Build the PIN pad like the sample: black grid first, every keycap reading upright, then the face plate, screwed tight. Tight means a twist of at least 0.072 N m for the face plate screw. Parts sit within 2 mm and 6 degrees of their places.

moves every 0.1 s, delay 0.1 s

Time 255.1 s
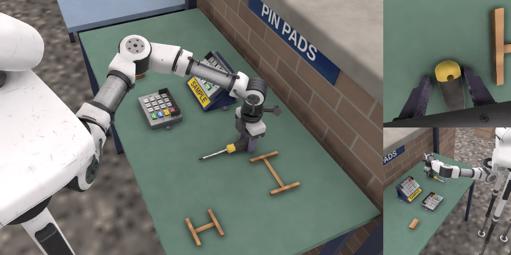C546 R548725444500600500539500408050e461645460

R500458500
R501450499e495486497
R500449499e496490498
R500456500e498499500
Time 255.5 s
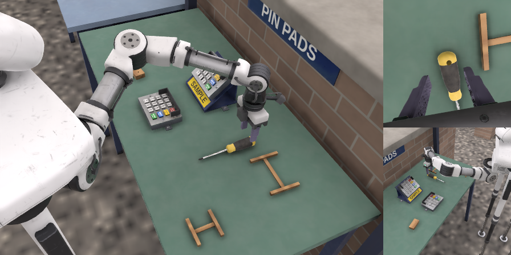C546 R549710444500600500539500408050e459640459

R500467501e500500500
R500481500e501501500
hold
hold
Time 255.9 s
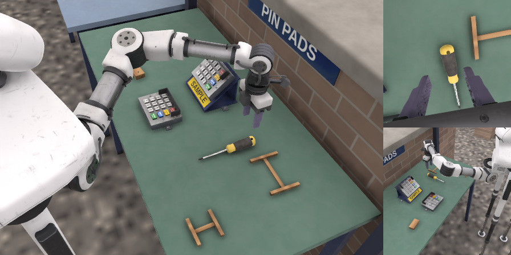C546 R548696444500600500539500408050e459639459

hold
hold
hold
hold
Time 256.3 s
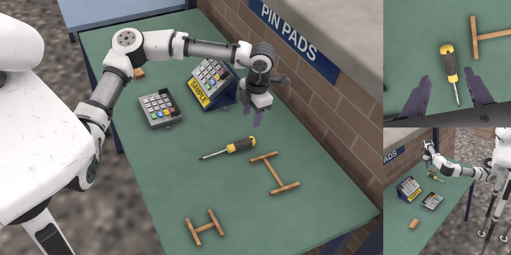C546 R548695444500600500539500408050e459639459

hold
hold
hold
hold
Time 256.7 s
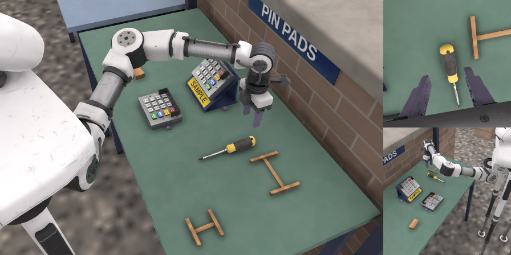C546 R548695444500600500539500408050e459639459

done
